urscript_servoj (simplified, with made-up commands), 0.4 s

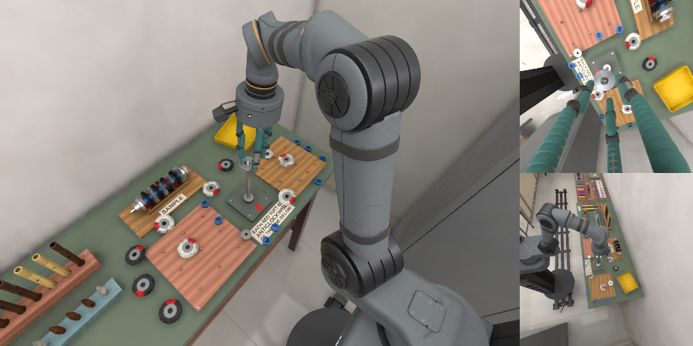R joints -1 23 17 94 -18 83 25, 544 -98 196, 1 10 -99, 95 30 4, 49. Torso joints 761. Base. Camera 252 240 726, 37 -47 -80, -77 -64 2
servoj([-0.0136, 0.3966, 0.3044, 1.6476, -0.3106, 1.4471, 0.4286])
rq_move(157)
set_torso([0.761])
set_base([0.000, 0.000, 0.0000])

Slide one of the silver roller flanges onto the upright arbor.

servoj([-0.0547, 0.4564, 0.3831, 1.8037, -0.1971, 1.1566, 0.4826])
rq_move(167)
